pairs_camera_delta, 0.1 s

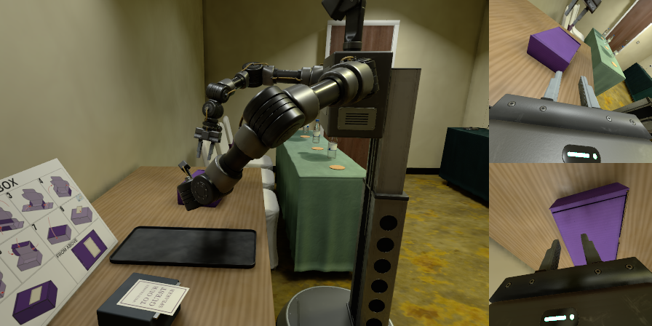R -181 -30 1349, -21 97 11, 96 23 -17, 40. L -126 81 1002, 3 0 100, 95 -32 -3, 33. Base. Camera 1299, 1 -97 -26

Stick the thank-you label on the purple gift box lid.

R: position x=-13 y=-16 z=+23 rotation rx=-3.1 ry=+0.0 rz=+0.7 grip=-33 | L: position x=+14 y=+9 z=-73 rotation rx=-1.9 ry=-5.2 rz=-14.7 | base forward=+0 left=+0 turn_left=+0.0
